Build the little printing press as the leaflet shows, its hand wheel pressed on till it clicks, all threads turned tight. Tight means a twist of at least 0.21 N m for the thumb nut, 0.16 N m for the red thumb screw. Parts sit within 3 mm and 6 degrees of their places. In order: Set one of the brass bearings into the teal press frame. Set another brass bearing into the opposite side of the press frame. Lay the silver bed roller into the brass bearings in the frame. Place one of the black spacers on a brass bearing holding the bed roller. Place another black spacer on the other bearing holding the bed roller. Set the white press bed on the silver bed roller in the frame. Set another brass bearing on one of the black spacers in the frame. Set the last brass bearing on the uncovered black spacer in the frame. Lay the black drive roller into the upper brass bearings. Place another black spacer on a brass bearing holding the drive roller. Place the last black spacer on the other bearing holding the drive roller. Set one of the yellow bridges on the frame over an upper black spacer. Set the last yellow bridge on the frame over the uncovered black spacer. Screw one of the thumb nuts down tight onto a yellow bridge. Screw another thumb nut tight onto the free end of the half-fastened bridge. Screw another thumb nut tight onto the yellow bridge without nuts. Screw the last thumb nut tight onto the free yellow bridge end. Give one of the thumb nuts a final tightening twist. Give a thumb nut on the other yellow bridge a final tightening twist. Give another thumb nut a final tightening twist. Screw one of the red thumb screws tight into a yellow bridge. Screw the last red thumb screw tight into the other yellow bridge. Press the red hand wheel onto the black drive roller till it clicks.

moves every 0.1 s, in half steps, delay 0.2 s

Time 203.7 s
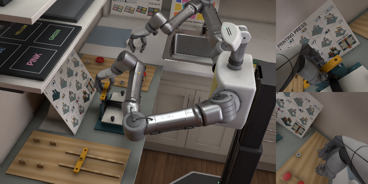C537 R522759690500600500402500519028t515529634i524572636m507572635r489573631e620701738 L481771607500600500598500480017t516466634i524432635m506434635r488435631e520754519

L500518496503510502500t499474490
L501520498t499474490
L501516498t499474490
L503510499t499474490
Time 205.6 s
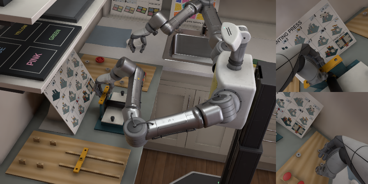C537 R522759689500600500402500519028t515529634i524572636m507572635r489573631e620701738 L480778607499600502596502472017t516466634i524432635m506434635r488435631e521759516

L502512497t496474490
L502512497t496474490
L504508498t498487496i500507498m500504498r500502500
Lt500499500i500501500m500501500r500501500
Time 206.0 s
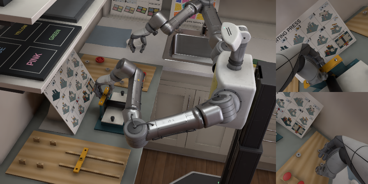C537 R522759689500600500402500519028t515529634i524572636m507572635r489573631e620701738 L480780607499600502596502472017t516466634i524432635m506434635r488435631e522760516

Lt500501500i500499500m500499500r500499500
L501500498
Lt500500499i500499500m500499500r500499500
Lt500500499i500499500m500499500r500498500
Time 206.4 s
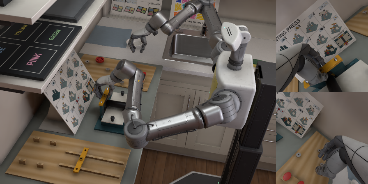C537 R522759689500600500402500519028t515529634i524572636m507572635r489573631e620701738 L480781607499600502596502472020t516468634i524431635m506432635r488434631e522761515

Lt499504500i500495500m500495500r500495500
Lt499505500r500493500
hold
Lt500501500i501500500m501498500
hold
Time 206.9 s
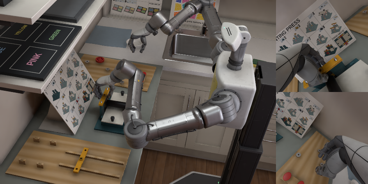C537 R522759689500600500402500519028t515529634i524572636m507572635r489573631e620701738 L480781607499600502596502472028t515471634i524427635m506428635r488429631e522761515

hold
L502482497
L501462494t500502500i500497500m500498500r500497500
L499438478t499503500m500497500
L493426455
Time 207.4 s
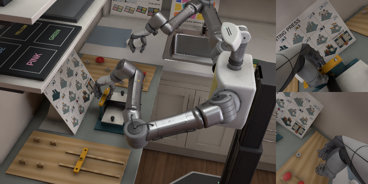C537 R522759689500600500402500519028t515529634i524572636m507572635r489573631e620701738 L480780607499600502596502472030t515472634i525427635m507426635r488426631e522760516

L485442419500498500500e507464443
L478474389e522482417
L474498373498498499500e534496401
L474508373498496499500
